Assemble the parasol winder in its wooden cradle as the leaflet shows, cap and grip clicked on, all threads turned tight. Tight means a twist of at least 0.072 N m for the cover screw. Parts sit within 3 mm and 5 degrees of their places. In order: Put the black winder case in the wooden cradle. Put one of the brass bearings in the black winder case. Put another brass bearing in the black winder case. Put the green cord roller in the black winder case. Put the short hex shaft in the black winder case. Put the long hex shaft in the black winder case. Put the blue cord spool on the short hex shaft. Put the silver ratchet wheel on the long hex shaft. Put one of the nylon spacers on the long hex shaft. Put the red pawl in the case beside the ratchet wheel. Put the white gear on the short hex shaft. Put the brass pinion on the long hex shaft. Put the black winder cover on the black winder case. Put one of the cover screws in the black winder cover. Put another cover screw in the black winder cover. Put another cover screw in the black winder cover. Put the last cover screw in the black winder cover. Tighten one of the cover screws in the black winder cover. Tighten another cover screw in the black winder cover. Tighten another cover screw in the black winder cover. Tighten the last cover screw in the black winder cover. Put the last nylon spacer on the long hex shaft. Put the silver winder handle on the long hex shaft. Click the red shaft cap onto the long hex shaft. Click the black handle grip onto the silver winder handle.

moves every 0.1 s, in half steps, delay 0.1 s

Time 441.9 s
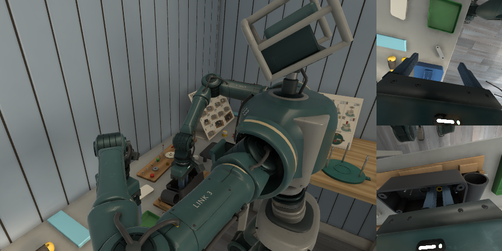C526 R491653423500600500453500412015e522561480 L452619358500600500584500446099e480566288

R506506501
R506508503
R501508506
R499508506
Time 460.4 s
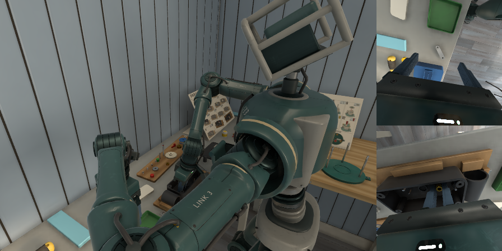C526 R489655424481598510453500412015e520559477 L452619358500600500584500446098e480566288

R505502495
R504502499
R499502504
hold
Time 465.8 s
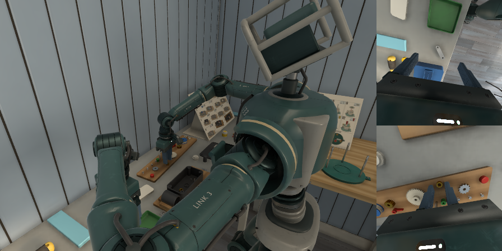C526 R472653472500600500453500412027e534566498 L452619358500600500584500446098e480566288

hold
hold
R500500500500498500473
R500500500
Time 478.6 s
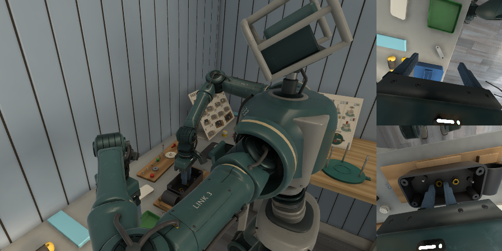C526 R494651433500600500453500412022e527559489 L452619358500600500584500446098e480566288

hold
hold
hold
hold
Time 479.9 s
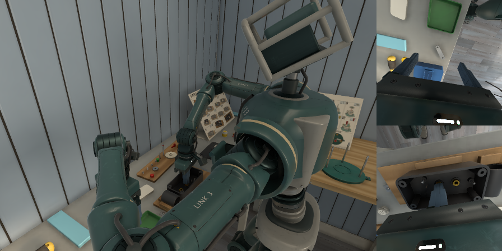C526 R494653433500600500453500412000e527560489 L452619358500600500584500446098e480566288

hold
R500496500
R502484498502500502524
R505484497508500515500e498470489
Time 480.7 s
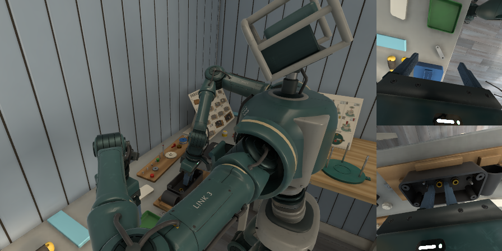C526 R495651433479597511453500412024e525554485 L452619358500600500584500446098e480566288

R500502498
R498508502
R495516503500500500500
R495516503
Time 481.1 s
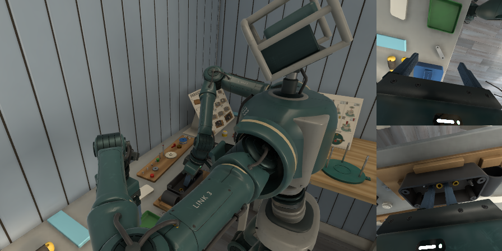C526 R495652433473595514453500412024e524554482 L452619358500600500584500446098e480566288

R498510502
R498504500
R500502500500500500476
hold
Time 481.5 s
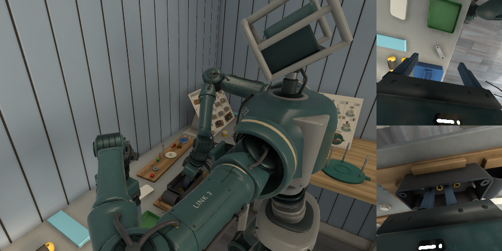C526 R495654433473595514453500412023e523555482 L452619358500600500584500446098e480566288

R500500500
hold
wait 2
R500496500
R502494500498500498500
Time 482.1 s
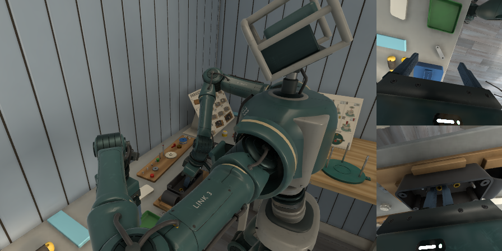C526 R495654433473595514453500412014e523555482 L452619358500600500584500446098e480566288

R502494500492500485500
R500496500486500471500
R496498499481500465500
R496500499479500464500
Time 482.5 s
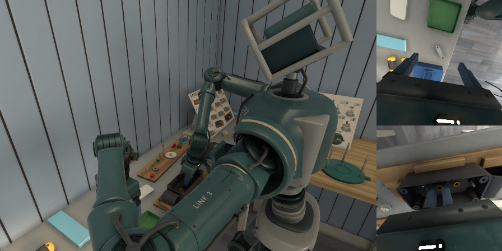C526 R495653433483598509453501412014e525555484 L452619358500600500584500446098e480566288

R498502500487500478500
R500502500
R502502500
hold
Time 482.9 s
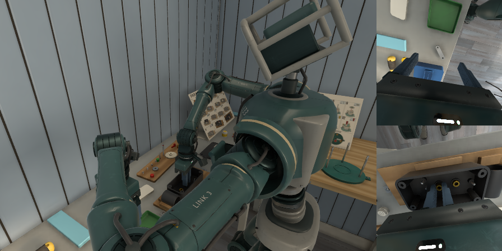C526 R495653433500600500453500412014e526558487 L452619358500600500584500446098e480566288

hold
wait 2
R502502500
hold
hold
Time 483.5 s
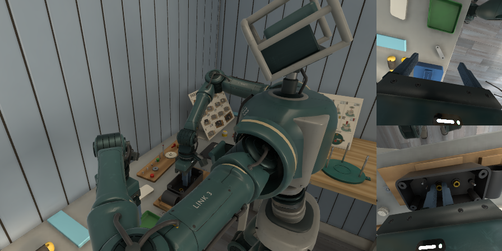C526 R495654433500600500453500412014e526558487 L452619358500600500584500446098e480566288

hold
R500504500
hold
R500506498
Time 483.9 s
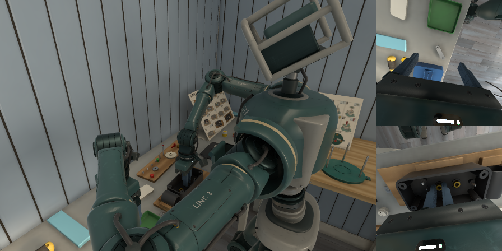C526 R495654433500600500453500412014e526558488 L452619358500600500584500446098e480566288

R500508498
R500510500
R500510500
hold
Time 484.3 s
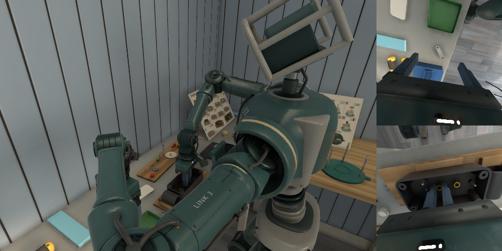C526 R495654433500600501453500412014e526558487 L452619358500600500584500446098e480566288

R500510500
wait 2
R500506500
R500502500
hold
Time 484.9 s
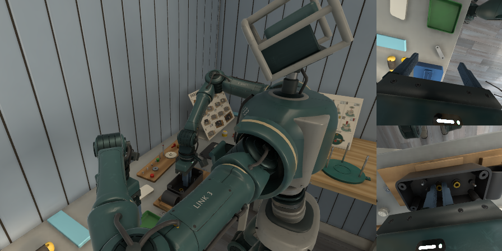C526 R495654433500600500453500412014e526558487 L452619358500600500584500446098e480566288

hold
hold
R502502498
hold
hold
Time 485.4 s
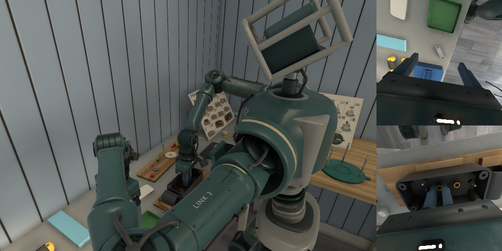C526 R495654433500600500453500412014e526558487 L452619358500600500584500446098e480566288

hold
R500502500
hold
R500502500
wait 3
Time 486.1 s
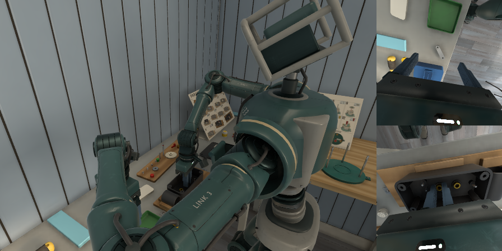C526 R495655433500600500453500412014e526559487 L452619358500600500584500446098e480566288

R500502500
hold
R500502500
R500502500
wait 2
R500502500500500500510
R500502500500500500508
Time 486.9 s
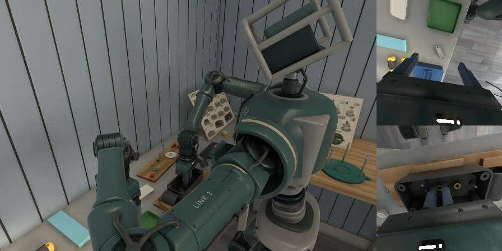C526 R495655433500600500453500412014e526559487 L452619358500600500584500446098e480566288

hold
hold
R500484502
R500456502
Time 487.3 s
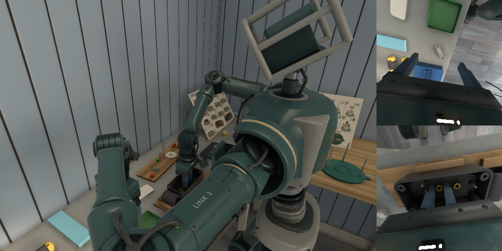C526 R495655433500600500453500412022e526559487 L452619358500600500584500446098e480566288

R492428513500512500505
R477408533500532500500
R460424560500558498500e534454528
R443464588500586498500
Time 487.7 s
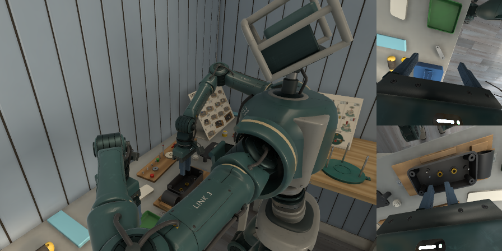C526 R492639438500600500439500420027e530551491 L452619358500600500584500446098e480566288

R431494602500602498500
R428502610500608500500
R430502610502608500500
R430500608502608500500e496510499
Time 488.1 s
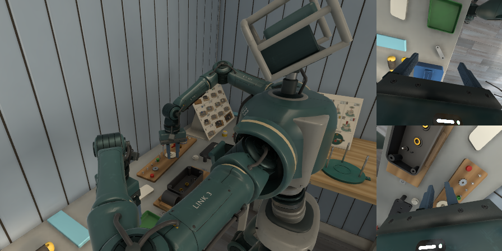C526 R478636460500600499401500484027e535550496 L452619358500600500584500446098e480566288

R433504603502600500500
R436508595502592500500
R454518570500570500500
R476530537500538500500
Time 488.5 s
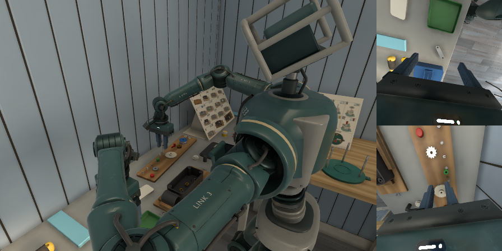C526 R464637481501600499415501553027e533555495 L452619358500600500584500446098e480566288

R492530511502512502500
R498516502
hold
hold
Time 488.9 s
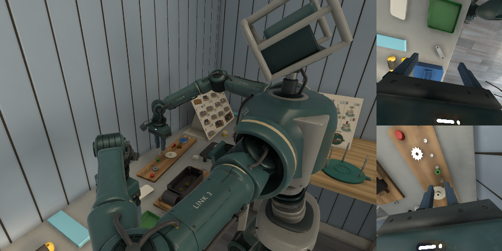C526 R462642484500600500421500562027e531559494 L452619358500600500584500446098e480566288

R488514486
R478530474
R481544477
R491548491
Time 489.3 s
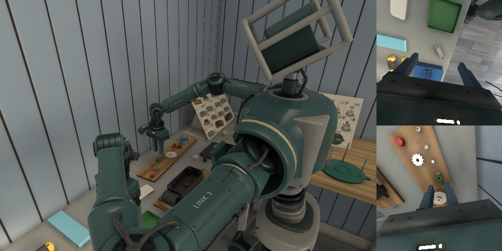C526 R459646481500600500421500561027e529562492 L452619358500600500584500446098e480566288

R498546500
R500538500500500500500
R500522498
R500508500
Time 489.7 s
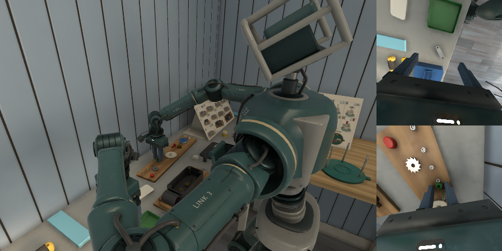C526 R459655480500600500421500561027e527569489 L452619358500600500584500446098e480566288

hold
R500500500500500500473
hold
hold
hold
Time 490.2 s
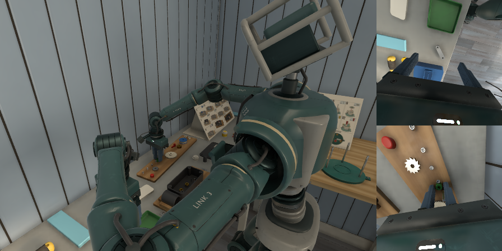C526 R459655480500600500421500561017e526569489 L452619358500600500584500446098e480566288

hold
hold
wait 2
R502472502
R504440501
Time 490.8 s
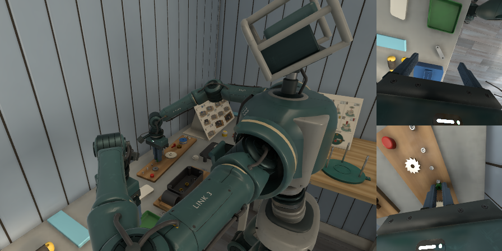C526 R459655480500600500421500561014e526569489 L452619358500600500584500446098e480566288

R509418481
R519418455e512428504
R532446424500498500500
R543478398500494498500
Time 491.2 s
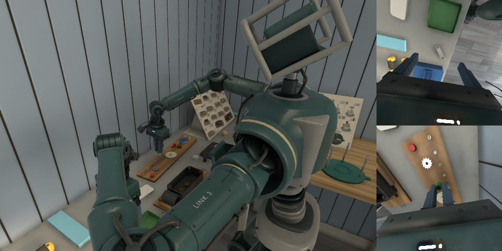C526 R462638474499600500421499561014e529557491 L452619358500600500584500446098e480566288

R547498384
R545500382498496500500
R548500380498494500500
R549498384
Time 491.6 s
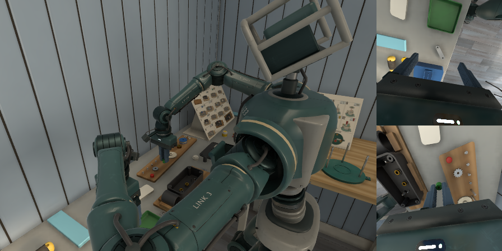C526 R472638449500600500419500558014e528549487 L452619358500600500584500446098e480566288

R549500386500496500500
R546502388500496500500e477480440
R540516403498496500500e477492442
R532530426498496500500
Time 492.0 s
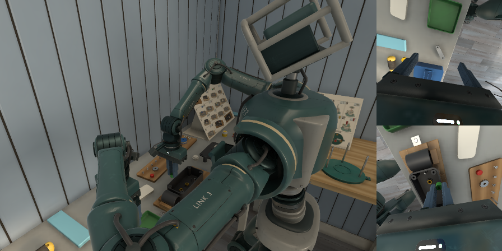C526 R482638425500600500417499556014e523545476 L452619358500600500584500446098e480566288

R519538458
R506538485e487532492
R500524498e493526503
hold
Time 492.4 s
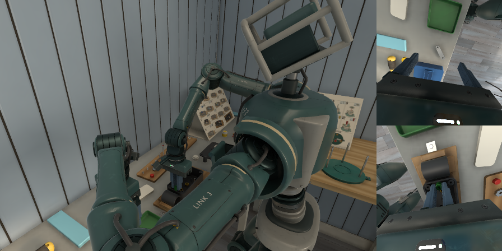C526 R485646417500600500416500555014e519548469 L452619358500600500584500446098e480566288

hold
hold
R500502502
R499504504
R500510502
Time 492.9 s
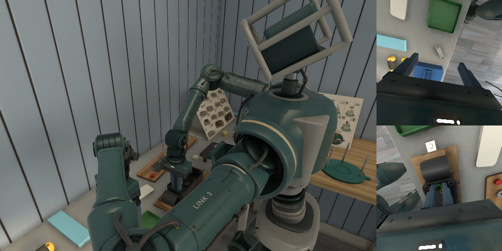C526 R485646417500600500416500554014e519550469 L452619358500600500584500446098e480566288

R500514500e497520506
R500512500e496528510
R498510500e498522510
hold
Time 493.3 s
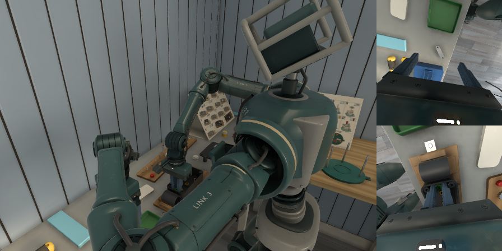C526 R485649417500600500416500554014e519553471 L452619358500600500584500446098e480566288

R500502500
hold
hold
R500506500
R500514500
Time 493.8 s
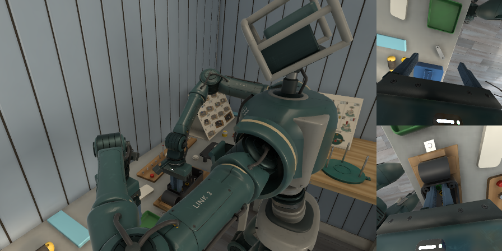C526 R485650417500600500416500554014e519554471 L452619358500600500584500446098e480566288

R500516500
R500512500
hold
hold
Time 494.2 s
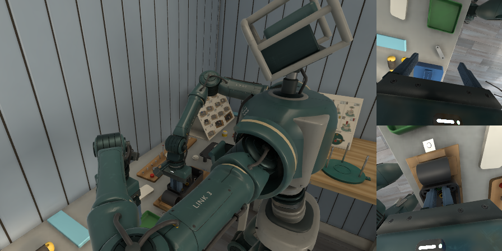C526 R485652417500600500416500555014e518556470 L452619358500600500584500446098e480566288

R500504500500500500510
R500504500500500500506
R500502500
hold
